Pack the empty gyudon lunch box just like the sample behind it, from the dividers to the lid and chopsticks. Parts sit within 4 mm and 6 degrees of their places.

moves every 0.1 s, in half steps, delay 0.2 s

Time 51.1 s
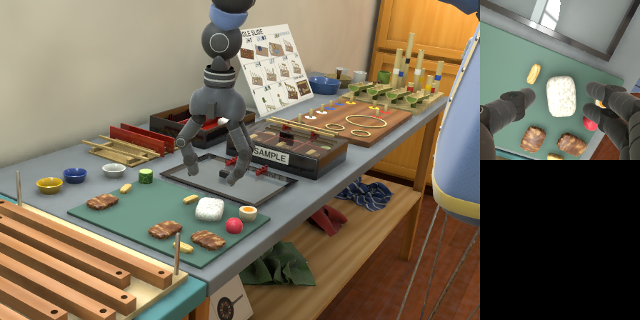C520 R490603517500600501598500479062t500457677i515542678m485541678e522462604

R501506496
hold
hold
hold
hold
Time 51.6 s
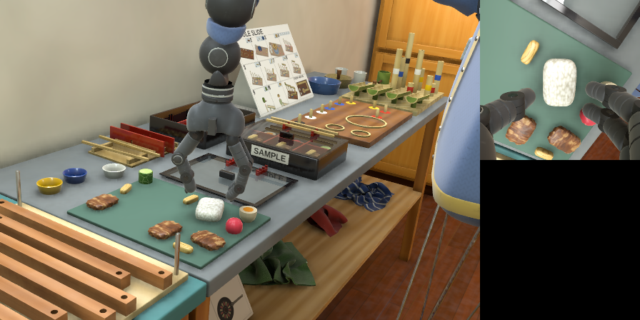C520 R490607511500600500599500487062t500457677i515542678m485541678e519466599

R502500499
hold
hold
hold
R500518494502498499500
R500540492502496499500t500504500i500496500m500496500
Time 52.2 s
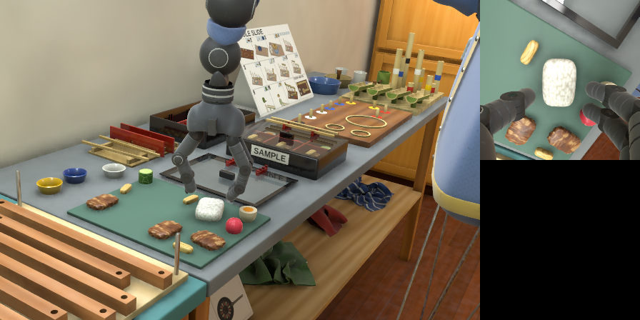C520 R490607511500600500599500486062t500457677i515542678m485541678e519466599

R500550492t500505500i500495500m500495500
R499542496t500505500m500495500
R501526498t500505500i500495500m500495500
Rt500505500i500495500m500495500
Rt500506500i500495500m500495500
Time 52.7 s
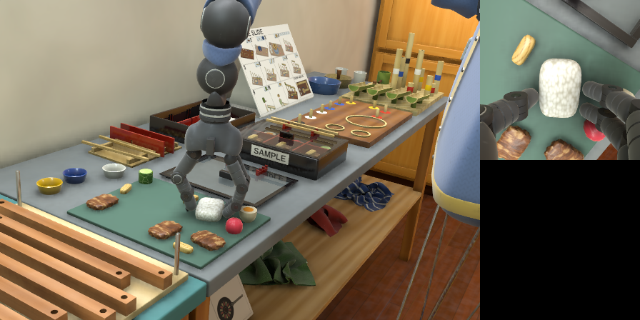C520 R490617511501600500599499488053t500461677i515537678m485537678e515473597

Rt500501500i500499500m500499500
Rt500504498i500498499m500498499
Rt500505498i500497499m500497499
Rt500506498i500496499m500496499
Rt500505499
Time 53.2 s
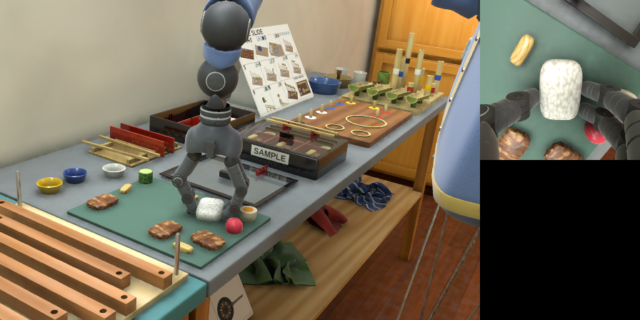C520 R490618511500600500599500488048t500464677i515535678m485534678e515474597

R501494498
R501474498e507480502
R501448504e517460508
R501422527500494500500e534442532
R502416558500486500500e549438557
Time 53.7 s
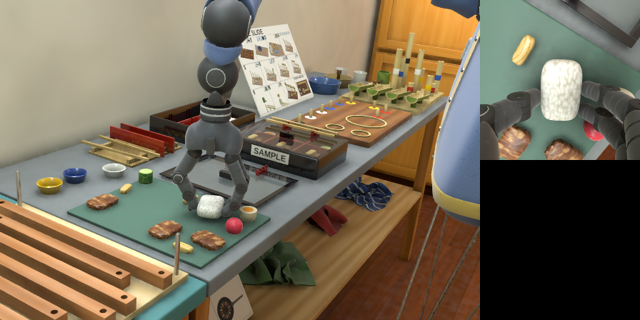C520 R490615511500600500599500488046t500466676i515535678m485534678e516472597

R499438594500478500500e558450579
R501470620500472500500e562472593
R500492633500470500500e565484596
R501498635502468499500e565490592
R500496633502468499500e568492585
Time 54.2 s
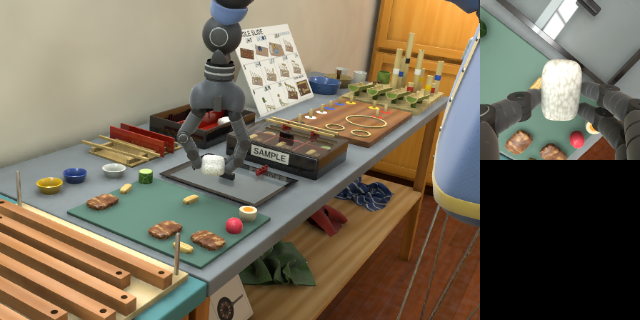C520 R490601532499600500600501505045t500466676i515534678m485533678e528459613

R500496631502470499500e568492580
R502496632502470499500e569494576
R502496632502470499500e570494572
R502496632502468499500e571496567
R502498632502468499500e569498561
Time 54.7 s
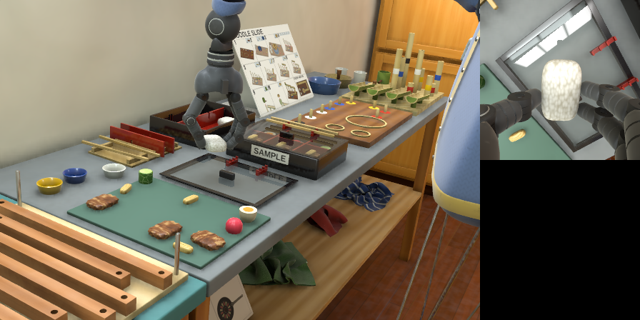C520 R490601568500600500594500533044t500466676i515534678m485533678e547456635

R500496631502470501500e567510562
R500496627502470501500t500503500i500496500m500497500e572550579
R499496627502470499500e576588593
R502500630500470500500e575584583
R500498633502470499500t500504499i500496499m500496499e568570566
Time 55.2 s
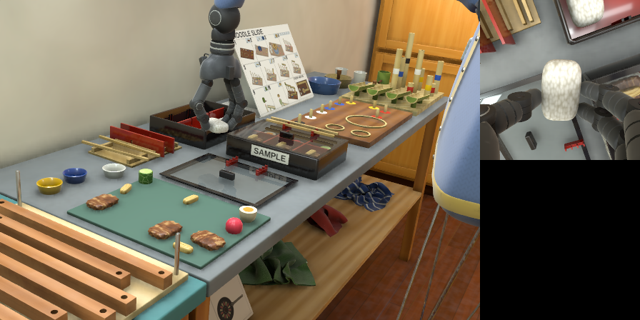C520 R490601602499600500581500558044t500466676i515533678m485533678e566458653

R502496630502470501500t500505499
R501498629502470501500
R501502622502470501500
R501512593502476499500e524526518
R500520560502486499500e513542517
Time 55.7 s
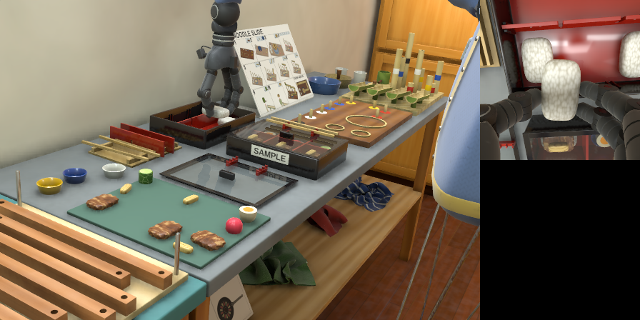C520 R491601638499600499563501578043t500467677i515532678m485532678e584473669

R499516525502494501500e503534510
R500504506502498501500e501514504
Re496504499
hold
hold
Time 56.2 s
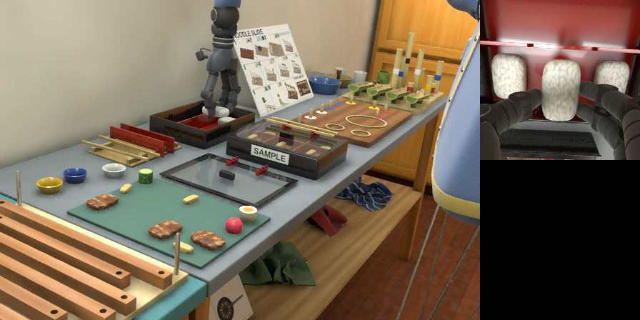C520 R491605649499600500555500583042t500467676i515532678m485531678e589479673

hold
R502520499
R502540499500498500500
R502554499
R500550500t500503500m500498500
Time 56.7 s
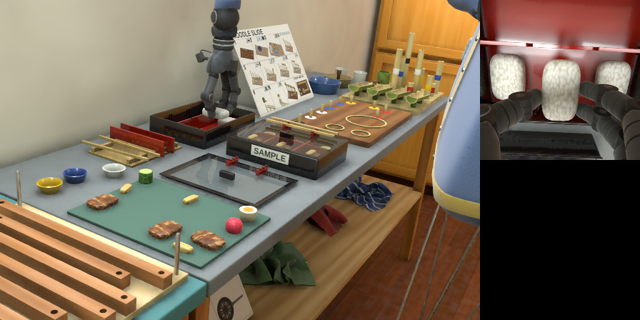C520 R491608649500600500555500583042t500467676i515532678m485531678e588479673

R501540498t500501500i500499500m500499500
R503524497t500499500i500501500m500501500
R503508497t500498500i500502500m500502500
Rt500497500i500504500m500504500
Rt500496500i500505500m500505500
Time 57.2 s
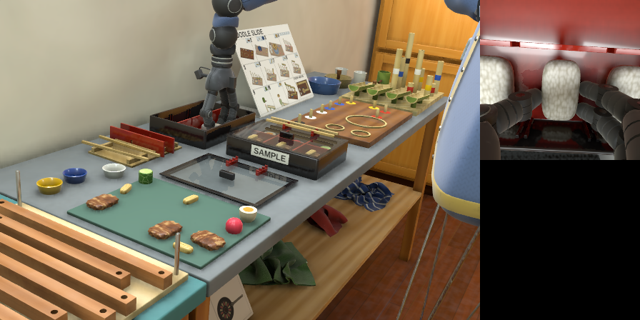C520 R491619650500600500555500584044t500466677i515533678m485532678e586486673

Rt500494500i500505500m500506500
Ri500504500
Rm500503500
hold
Rt500499500
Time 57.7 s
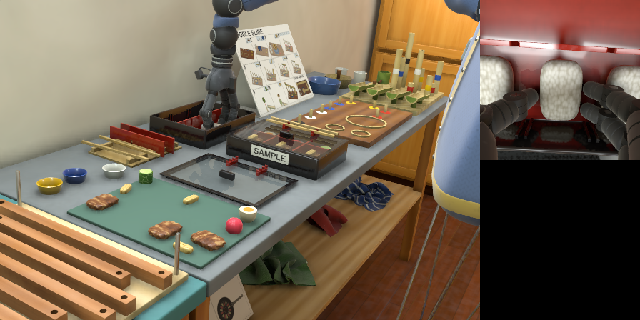C520 R491619650500600500554500584057t500459677i515539678m485539678e586486673

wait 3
R501472498
R500446494
R495418481500504500500
R487410460500512500500t500501500e490460486
R469432426502526499500t500504499i500497500m500498500e459468474
R457468392502536499500t500501500i500500501m500500501e432490465
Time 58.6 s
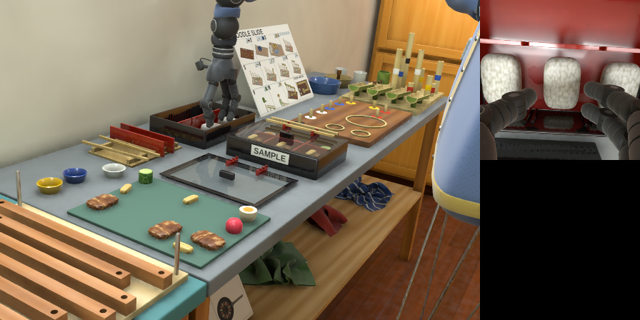C520 R490610648499600500555500583058t500459677i515540678m485539678e588482673

R450494375499542498500i500499500m500499500e416506459
R450498373498542499500e415510455
R450498373498542501500e416512453
R452498374500542500500e415516449
R452494374500542500500e416514445
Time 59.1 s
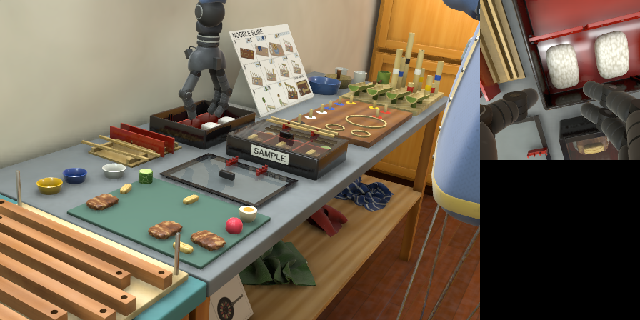C520 R479601623500600501578500562056t500460677i515538678m485539678e572477664

R452498374498542501500e417516440
R450498375499544502500e418504432
R450498375500544500500e417486420
R452496374500542500500e418492415
R452496374500542500500e423510420
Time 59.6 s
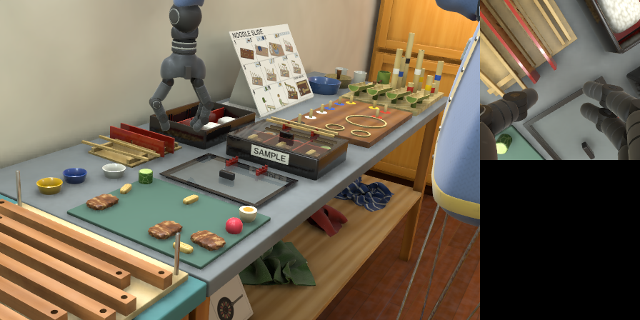C520 R466601591500600501596500528056t500460677i515538678m485538678e549479648

R453498376499542502500e428522421
R450498375499542502500e430518414
R451498377500542500500e432496399
R450498375500542500500e435496394
R450494375501542502500
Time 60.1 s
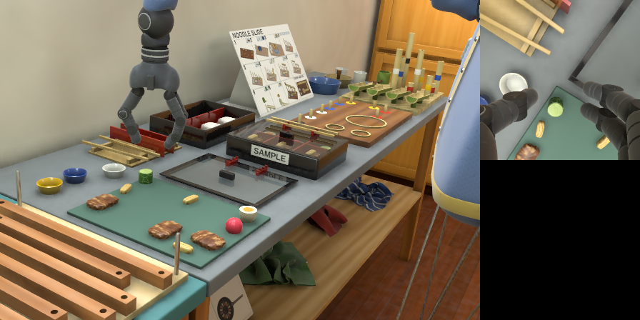C520 R453601559500600500600500490056t500460677i515538678m485538678e529479625

R452498374499542502500e445522401
R454508380499542502500e450506389
R456516390501538502500e454512390
R469526419501526502500
R486536456501514502500
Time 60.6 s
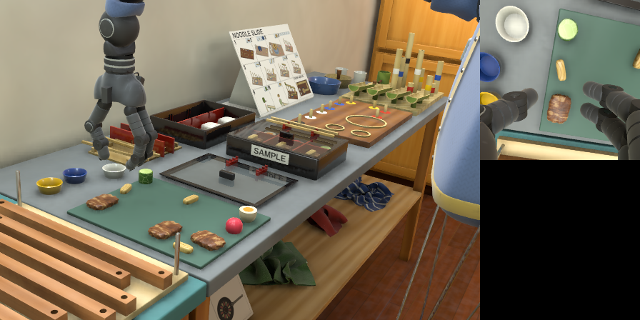C520 R440602527500600500588500453056t500460677i515538678m485538678e514480597

R496526487
R501508498
R502496499498500501500
hold
hold
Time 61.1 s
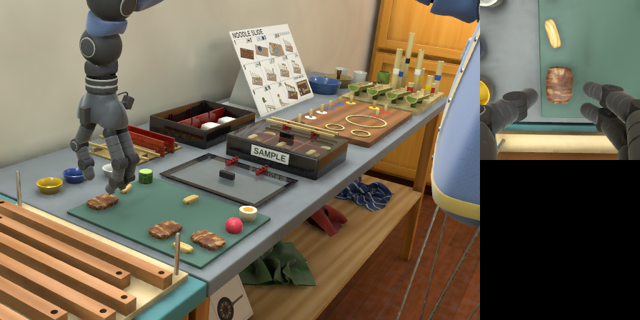C520 R435608516500600500582500442056t500460677i515538678m485538678e509485586

hold
hold
R502498499
hold
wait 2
R501512498
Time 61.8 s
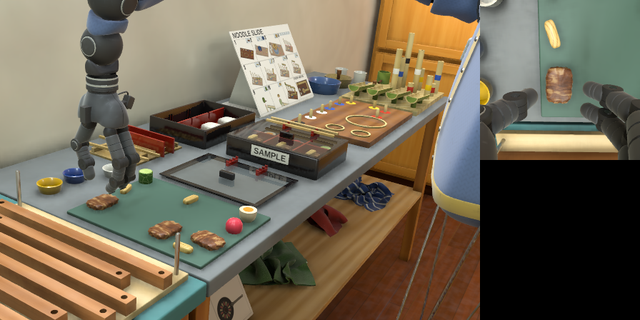C520 R435608516500600500582500442056t500460677i515538678m485538678e509485587

R502526499
R502536499
R499538498t500504500i500496500m500496500
R501536498t500505500i500495500m500495500
R501528498502500501500t500505500i500495500
R502516499t500505500i500495500m500495500
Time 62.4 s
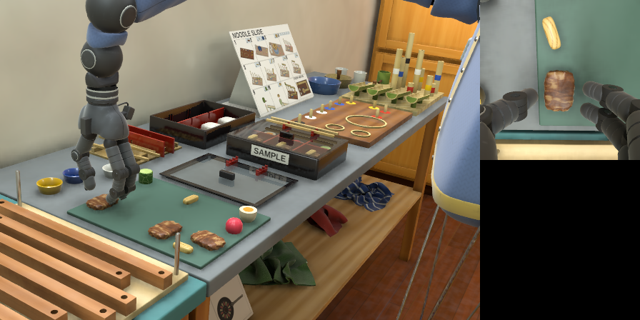C520 R435615516500600500582500442055t500461677i515538678m485538678e508490586

Rt500505500i500495500m500495500
Rt500505500
Rt500505500i500495500m500496500
Rt500501500i500499500m500501500
Rt500504499i500498500m500498500
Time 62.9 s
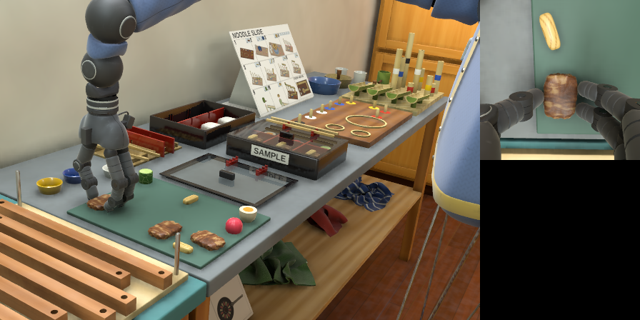C520 R435618516500600500582500442041t500468677i515531678m485532678e507492586

Ri500497499m500497499
Rt500505498
R501500498
R501478498m500497500
R503452503500498500500i500497500e505470503
R511424526499488502500e519444532
R522412556497476503500
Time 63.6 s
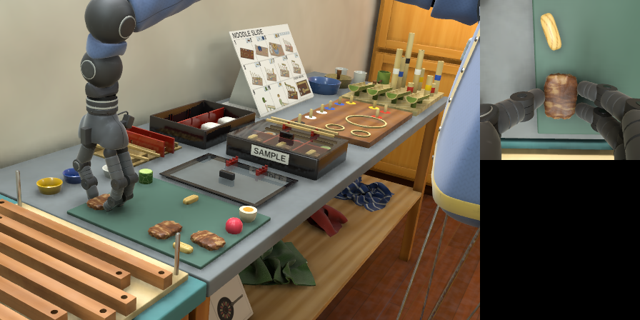C520 R435616516500600500582500442039t500470676i515531678m485531678e508489586

R534434592493466504500
R543468617493456506500
R547492628491452507500e570478630
R547498628492452508500e577480624
R546496626494452508500
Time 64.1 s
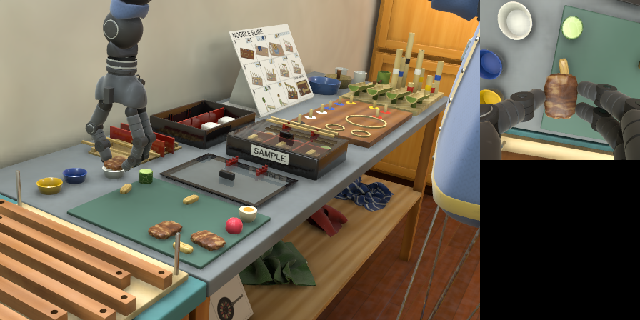C520 R443602537496600496594503467039t500470676i515531678m485531678e522476613

R547498624494450508500
R547496624494452510500
R548498626495452512500e592492599
R546498626495452512500e594492590
R546496626496452514500e597498585
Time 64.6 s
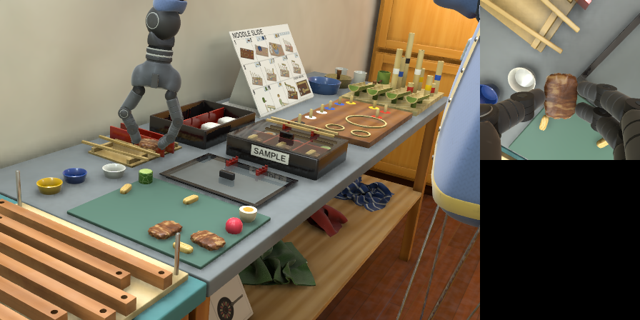C520 R453602567491599488599509506039t500470676i515531678m485531678e540473637

R548498626497452513500e600502582
R546496626498452515500e599500572
R546496626498452515500e600504565
R546498624499454517500e598508560
R544498620499454517500e598530562
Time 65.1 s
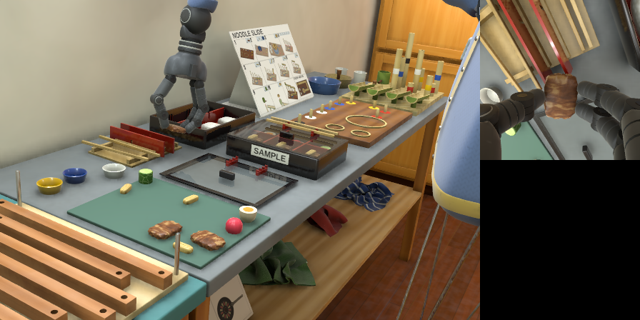C520 R465602600486597480586522547039t500470676i515531678m485531678e567471659

R543500615500456516500e598568566
R534504590501466512500e580574554
R524508562500478508500e549562534
R510504526501488504500
hold
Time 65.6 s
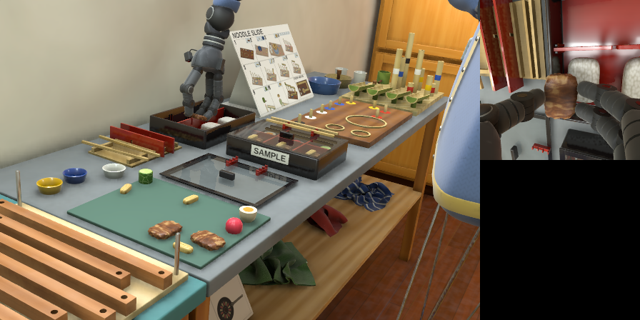C520 R476603630482594472558533574039t500470676i515531678m485531678e592481675

Rt500503500i500496499m500496499
R501496498
R502500499
R502518499501500502500
R501536498t500503499i500498499m500498499
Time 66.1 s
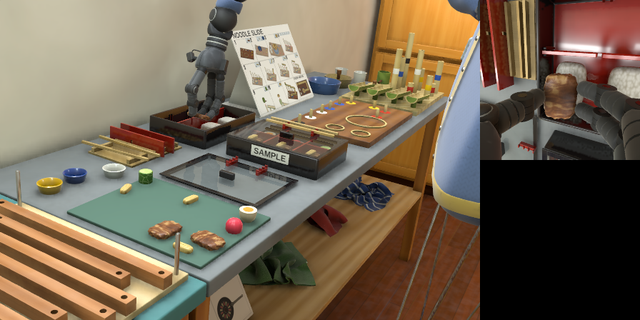C520 R478604634481594472553534578039t500469677i515531678m485531678e595484677

R501538498t500501500i500499500m500499500
R501528498t500499500i500501500m500501500
R501512498t500498500i500502500m500502500
Rt500497500i500504500m500504500
Rt500496500
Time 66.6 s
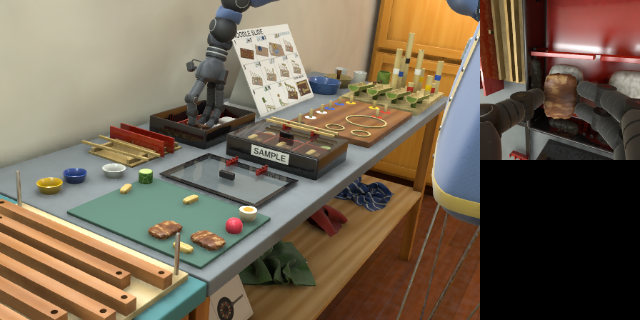C520 R478611634481594472553534578040t500468677i515531678m485531678e594488677

Ri500502500m500501500
hold
hold
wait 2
R501496496
hold
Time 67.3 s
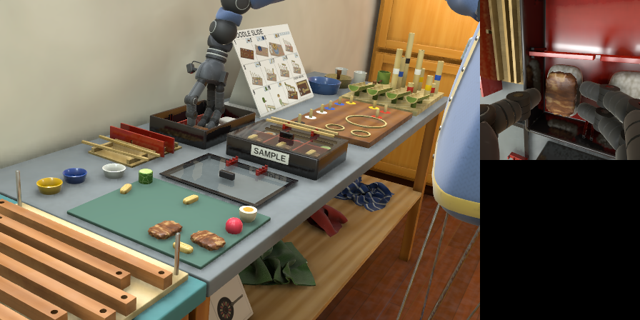C520 R478612634481594472553534578048t500464677i515534678m485534678e594488677

Rm500501500
R501496498
Rt500500499
hold
R504484501502500499500
R508462506504500499500
R506448507516500489500e477470486
R502452499537500475500e421470462
R494464462543508469500t500498500i500502500m500502500e380482444
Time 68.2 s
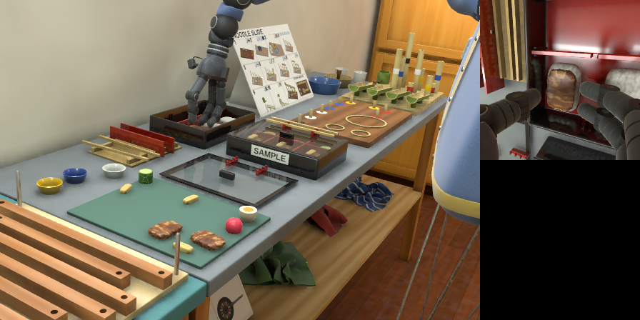C520 R479607635481595474553532578048t500464676i515534678m485535678e595487677

R490476413534524474500e376486437
R492488377520538482500m500501500e394490441
R496494362508542492500e412500448
R495496358503544497500e423486447
R493496359500544500500e425476442
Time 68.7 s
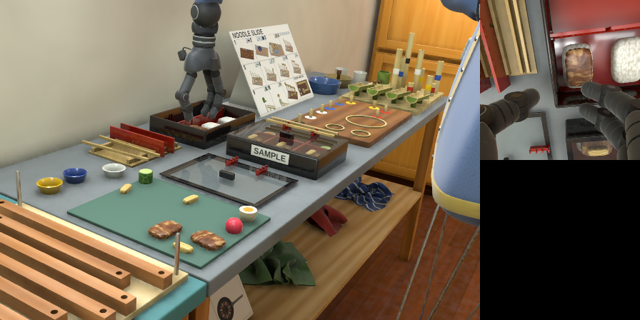C520 R478601618499600500571501570051t500462676i515536678m485536678e572481665

R493496357500544500500e428488444
R493498359499544498500e428508445
R493500358498544499500e427516442
R494498360498544501500e426500429
R494498360500544500500e428480421
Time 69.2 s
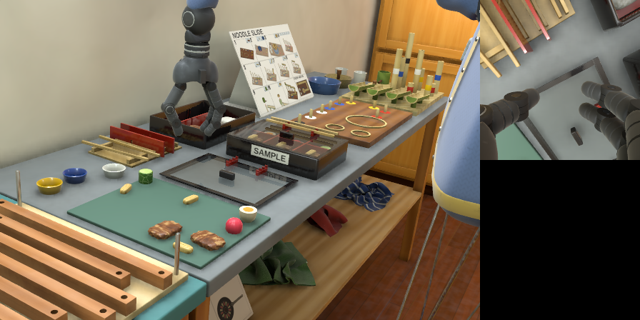C520 R475601582500600501593500537052t500462676i515536678m485536678e552478650

R494496360500544500500e426490415
R493498358498544501500e429512416
R494498360498544501500e433520419
R492498361498544501500e435498404
R492498361500544500500e439484395
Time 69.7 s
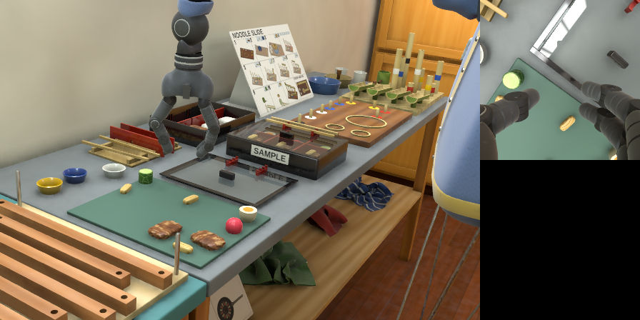C520 R473601546500600500600500498052t500462676i515536678m485536678e533476629

R493496358500544500500e441498394
R496498360500544500500e445520399
R494502362498544501500e449530402
R494510367498542501500e455518392
R496522389500534500500e465502400
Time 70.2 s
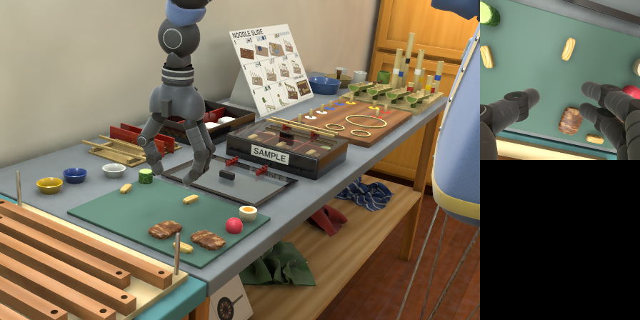C520 R471601510500600501591500459052t500462676i515536678m485536678e517476601

R496534428501522502500e477510432
R499532467499512502500e487520470
R502518491e495518497
Re499508504
hold
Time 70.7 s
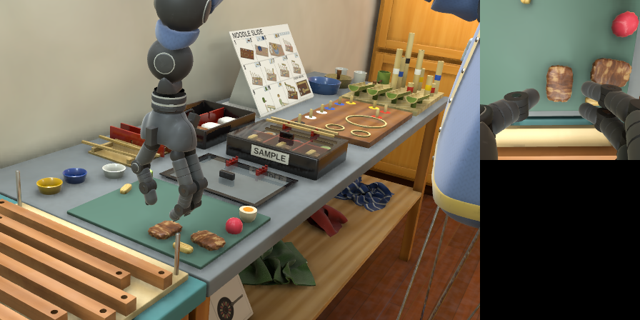C520 R469608490500600501580500439052t500462676i515536678m485536678e509479580

hold
hold
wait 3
R502512501500498500500
R505528503502496499500
R505536503
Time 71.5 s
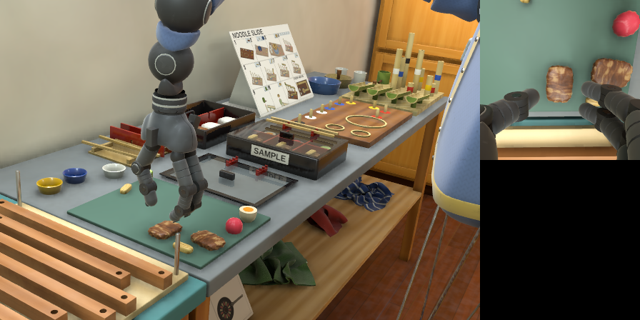C520 R469608490500600500580500440052t500462676i515536678m485536678e508479581

R502536499500498500500t500503500i500496500m500496500
R499534498t500504500i500495500m500495500
R501528498
R501514498t500504500i500495500m500496500
Rt500504500i500495500m500496500
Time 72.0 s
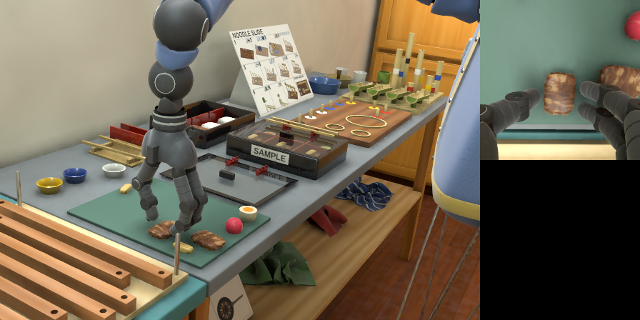C520 R470617491500600500581500442047t500464676i515534678m485534678e507485580

Rm500496500
Rt500499500i500501500m500496500
Rt500501500i500499500m500499500
Rt500504499i500497499m500498499
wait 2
R502478499m500498500
R503452503500502500500
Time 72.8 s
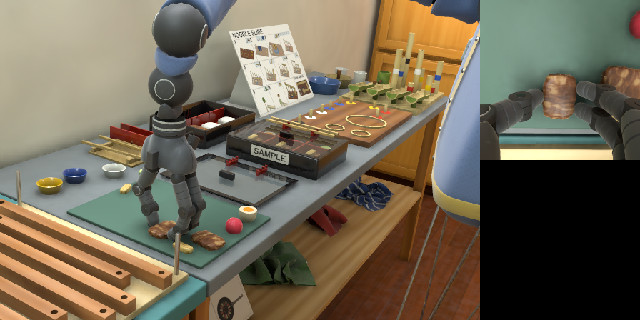C520 R470618491500600500581500442040t500467676i515530678m485529678e507487580

R505420526502508499500
R511410555504514499500e528438548
R517432589505522496500e535450571
R520466615505528496500
R520490629505532496500
